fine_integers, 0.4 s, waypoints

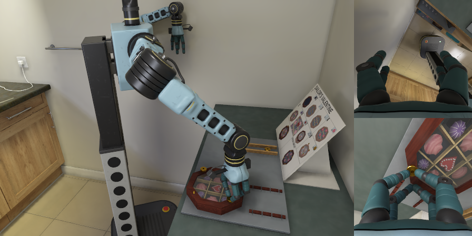R 279 -510 70, 8 0 -100, -9 100 -1, 8, tips 17 -13 129, 19 11 129, -19 4 130, -19 -5 130. L 320 361 375, 0 0 -100, 0 -100 0, 106, tips 19 61 131, 19 -61 131, -19 -61 131, -19 61 131. Base. Camera -32 -1072 662, 20 87 -44, 97 -24 -4
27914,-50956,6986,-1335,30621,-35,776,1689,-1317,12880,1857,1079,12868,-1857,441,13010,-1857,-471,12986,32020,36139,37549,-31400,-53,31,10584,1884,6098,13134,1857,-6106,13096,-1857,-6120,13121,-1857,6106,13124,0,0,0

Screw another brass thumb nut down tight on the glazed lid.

27914,-50956,6586,-1904,30553,105,0,1789,283,12030,1857,-1421,11268,-1857,-2109,10960,-1857,2029,10986,32145,35924,37576,-31377,-129,62,10600,1890,6084,13133,1857,-6117,13092,-1857,-6138,13116,-1857,6066,13109,-11,39,7
